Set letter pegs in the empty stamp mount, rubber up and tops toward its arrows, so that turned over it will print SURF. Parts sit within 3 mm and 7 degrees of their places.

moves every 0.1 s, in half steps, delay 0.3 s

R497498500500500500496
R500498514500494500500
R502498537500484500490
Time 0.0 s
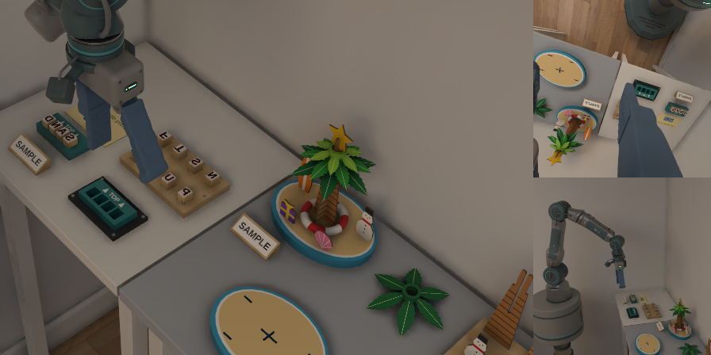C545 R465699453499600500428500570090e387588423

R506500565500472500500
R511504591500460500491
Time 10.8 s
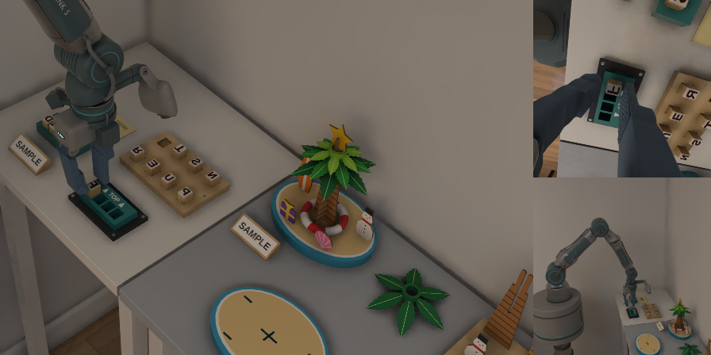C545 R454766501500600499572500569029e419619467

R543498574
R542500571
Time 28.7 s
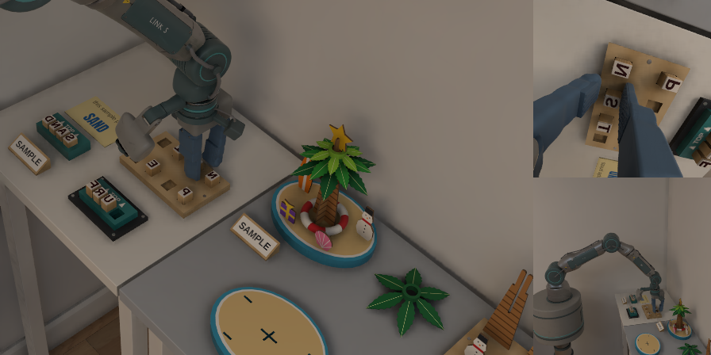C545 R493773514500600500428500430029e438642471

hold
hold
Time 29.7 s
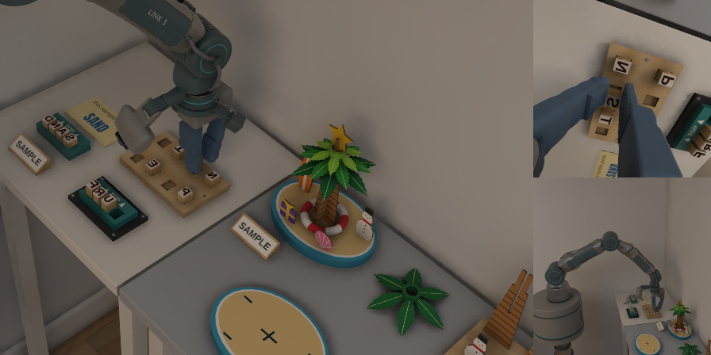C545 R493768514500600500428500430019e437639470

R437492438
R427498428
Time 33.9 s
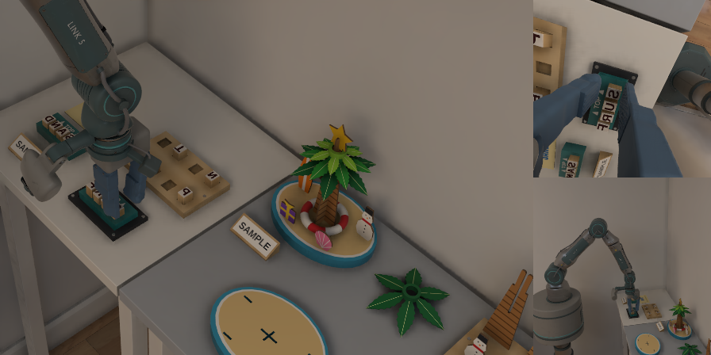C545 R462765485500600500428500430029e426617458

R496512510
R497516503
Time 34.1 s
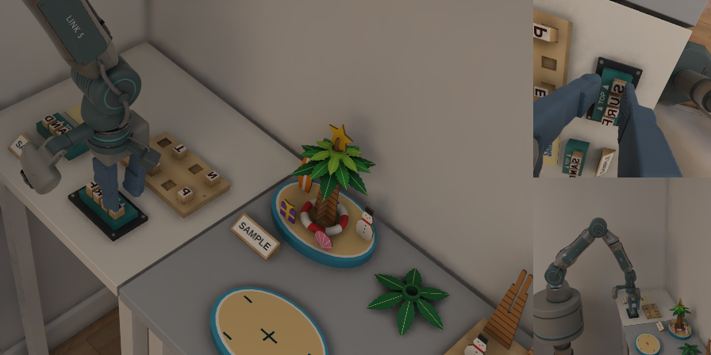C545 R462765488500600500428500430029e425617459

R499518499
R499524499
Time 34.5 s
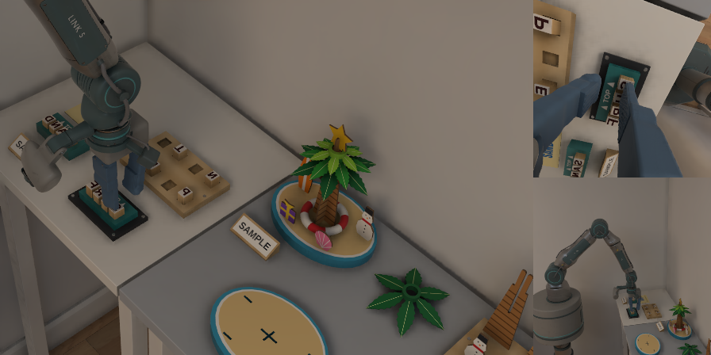C545 R461768490500600500428500430029e425619461

hold
R497498497
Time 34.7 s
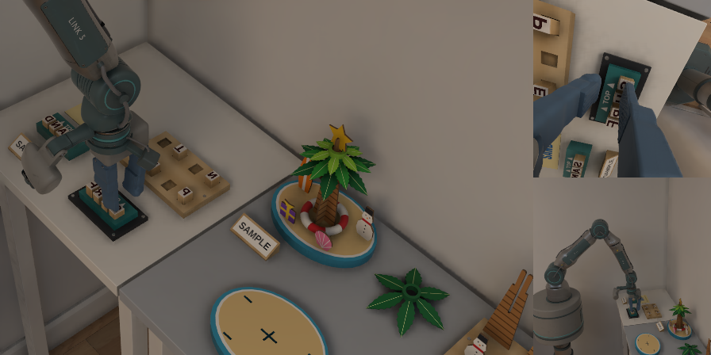C545 R461768490500600500428500430029e426620462

R494480500
R482474516
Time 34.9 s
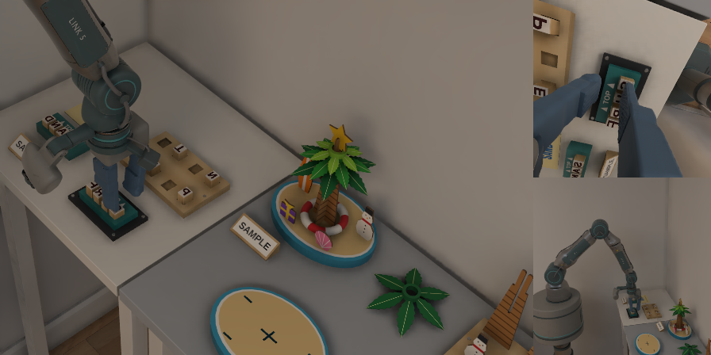C545 R461768490500600500428500430029e426620462

R465482530
R461496534
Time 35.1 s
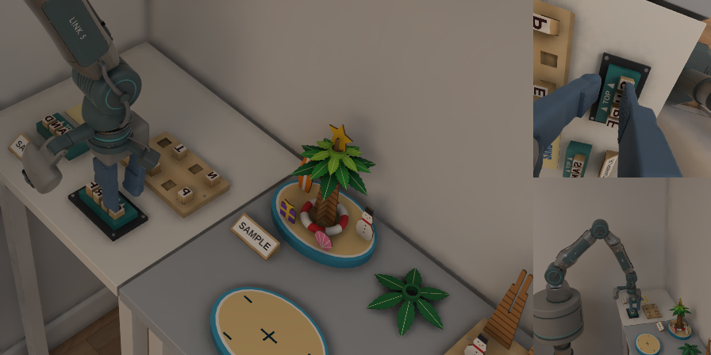C545 R461767490500600500428500430029e425619461

R469506529
R483512514
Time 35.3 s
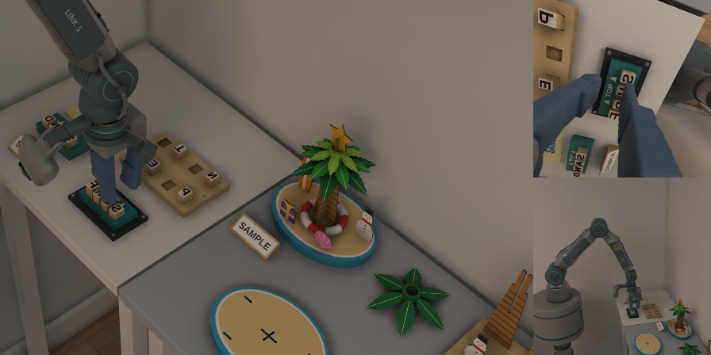C545 R459765492500600500428500430029e424618462

R494516503
R499520499
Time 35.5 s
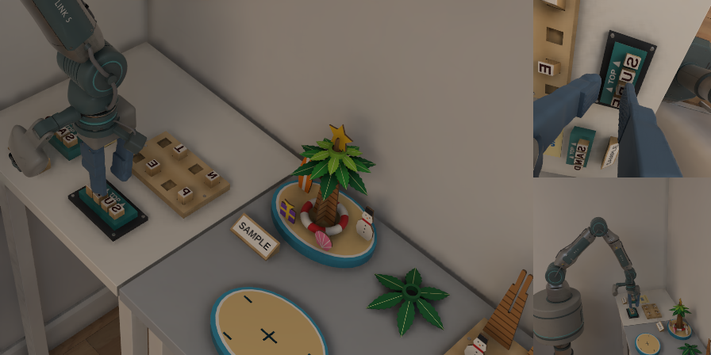C545 R455766496500600500428500430029e421617464

R499530499
R500530500
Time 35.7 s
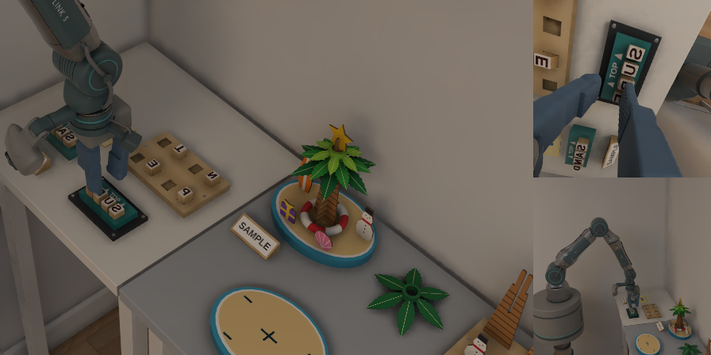C545 R454767497500600500428500430029e420618466

hold
hold
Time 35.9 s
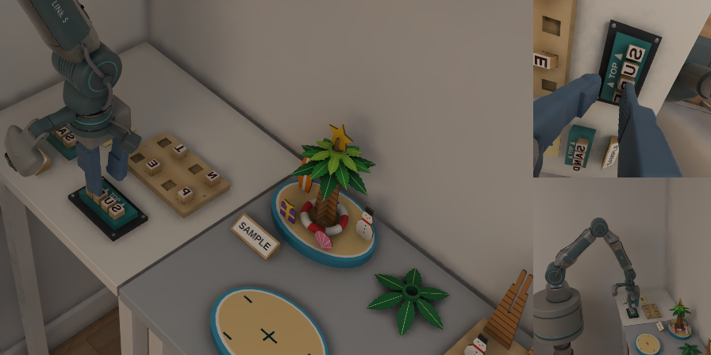C545 R454768497500600500428500430029e421619466

R499502499
R499480499500500500512
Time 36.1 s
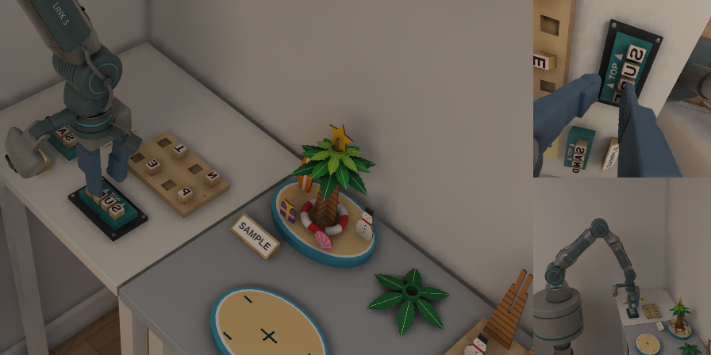C545 R454768497500600500428500430029e421620467

R499448499
R496422496501500499535
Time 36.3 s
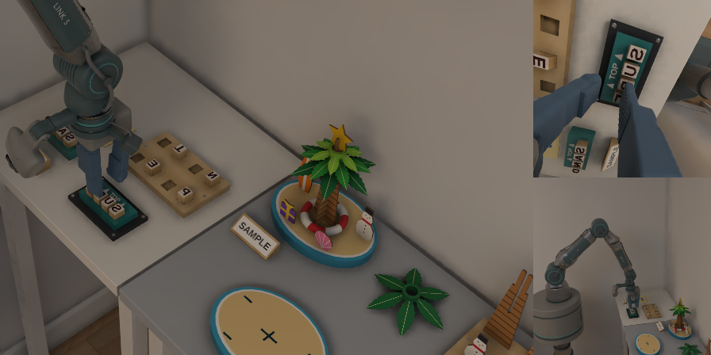C545 R454768497500600500428500430029e421620467

R496412496
R499418499
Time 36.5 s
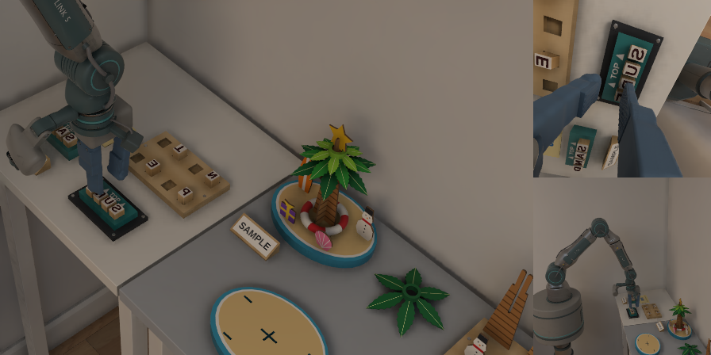C545 R454766498500600499428499430029e421619466

R500436500
R500456500
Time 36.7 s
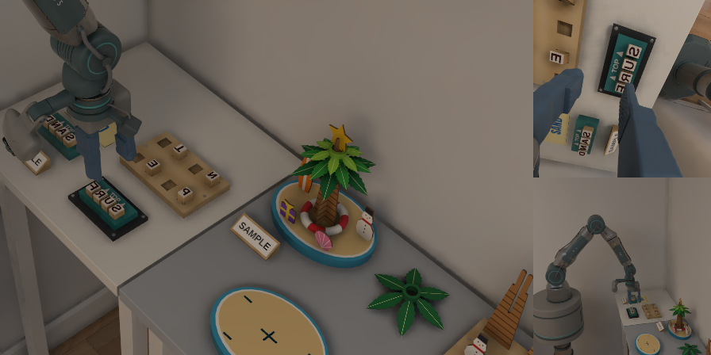C545 R454757497500600500428500430062e417613463

R499478499
R499492499
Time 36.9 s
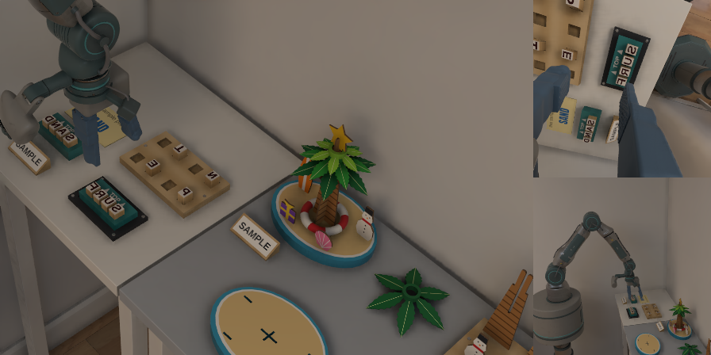C545 R454748497501600500428501430064e411607457

hold
hold
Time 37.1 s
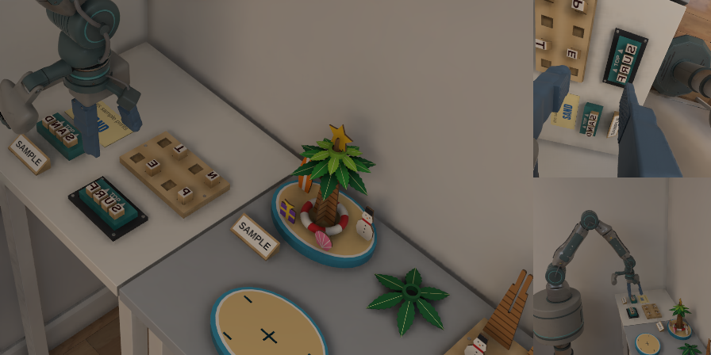C545 R454745498500600500428500430064e411606457

hold
hold
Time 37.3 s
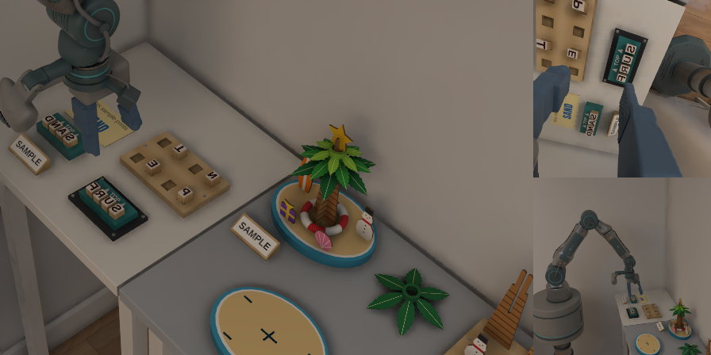C545 R454745498500600500428500430064e410606456

hold
hold
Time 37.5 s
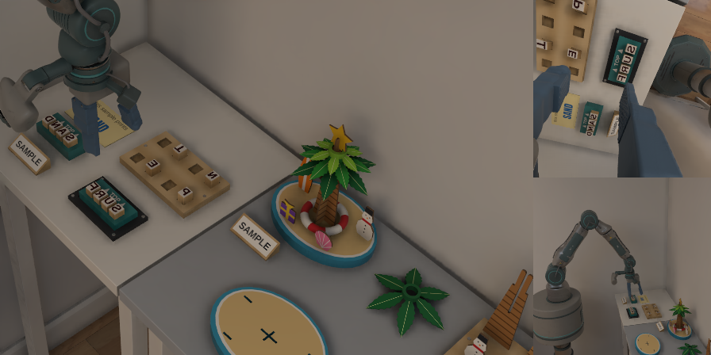C545 R454745498500600500428500430064e410606456

hold
hold
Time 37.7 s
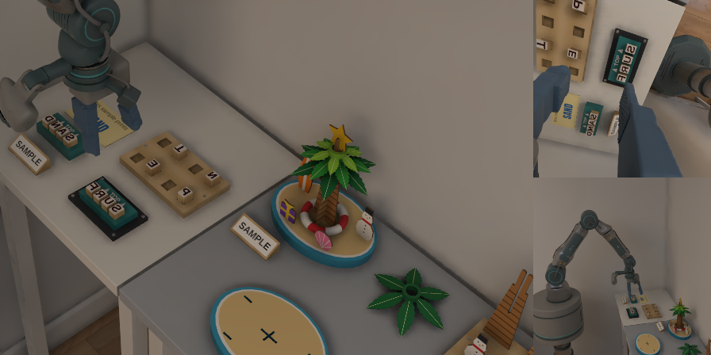C545 R454745498500600500428500430064e410606456

hold
hold
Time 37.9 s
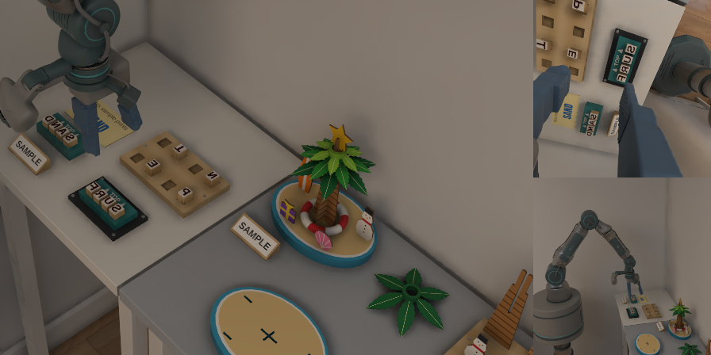C545 R454745498500600500428500430064e410606456

done
